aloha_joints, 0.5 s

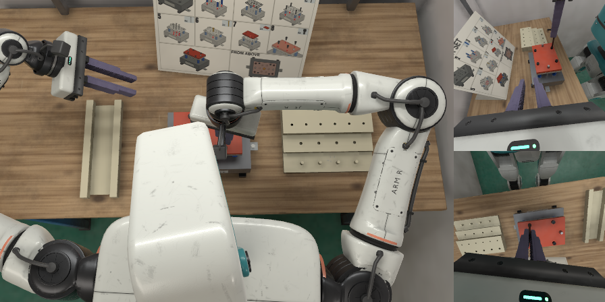R joints 107 17 -91 110 -74 88 -75, 347 -10 227, 0 0 -100, 21 98 0, 5. L joints 83 70 -77 100 -53 72 -61, 454 216 246, 5 -71 -71, -100 -7 0, 24. Torso joints 382. Base. Camera 91 -22 1104, 25 1 -97, 5 -100 1
[1.446, 1.230, -1.346, 1.749, -0.922, 1.259, -1.059, 0.18, 1.860, 0.289, -1.596, 1.916, -1.295, 1.535, -1.314, 0.04, 0.382, 0.000, 0.000, 0.000]

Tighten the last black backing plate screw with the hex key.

[1.447, 1.231, -1.346, 1.749, -0.922, 1.259, -1.059, 0.18, 1.954, 0.294, -1.686, 1.933, -1.225, 1.446, -0.257, 0.00, 0.381, 0.000, 0.000, 0.000]
